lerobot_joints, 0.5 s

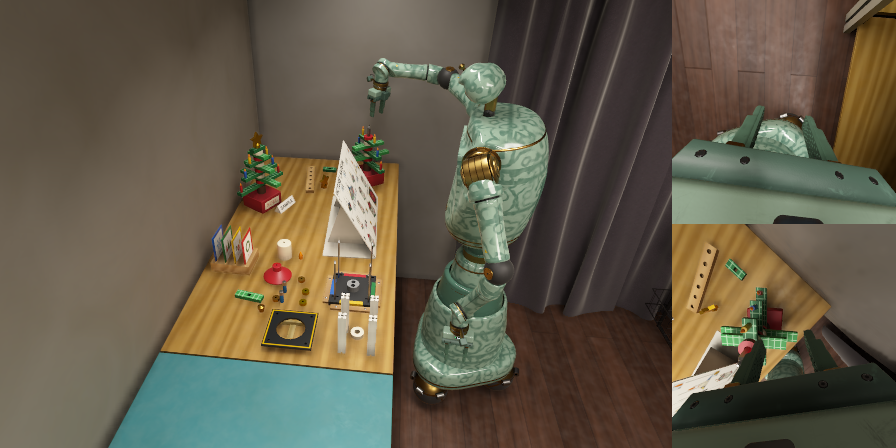R joints 117 57 -110 66 -115 105 2, 552 -485 1101, 9 -4 -99, -46 -89 -1, 54. L joints -21 27 -38 65 6 -44 -27, 24 339 496, -5 19 -98, 100 2 -4, 54. Torso joints 353. Base. Camera 96 1657 1954, 24 -79 -56, -96 -29 0
{"right_j1.pos": 116.9, "right_j2.pos": 56.8, "right_j3.pos": -110.1, "right_j4.pos": 66.4, "right_j5.pos": -115.0, "right_j6.pos": 105.5, "right_j7.pos": 2.1, "right_grip.pos": 49, "left_j1.pos": -20.6, "left_j2.pos": 27.5, "left_j3.pos": -38.4, "left_j4.pos": 65.5, "left_j5.pos": 5.9, "left_j6.pos": -44.1, "left_j7.pos": -27.4, "left_grip.pos": 49, "t1.pos": 353.0, "forward.pos": 0.0, "left.pos": 0.0, "turn_left.pos": 0.0}

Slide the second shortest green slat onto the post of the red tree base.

{"right_j1.pos": 117.0, "right_j2.pos": 56.7, "right_j3.pos": -110.2, "right_j4.pos": 66.5, "right_j5.pos": -115.1, "right_j6.pos": 105.5, "right_j7.pos": 2.2, "right_grip.pos": 49, "left_j1.pos": -20.6, "left_j2.pos": 27.5, "left_j3.pos": -38.5, "left_j4.pos": 65.3, "left_j5.pos": 5.9, "left_j6.pos": -43.9, "left_j7.pos": -27.5, "left_grip.pos": 49, "t1.pos": 353.0, "forward.pos": 10.0, "left.pos": 43.6, "turn_left.pos": 8.1}
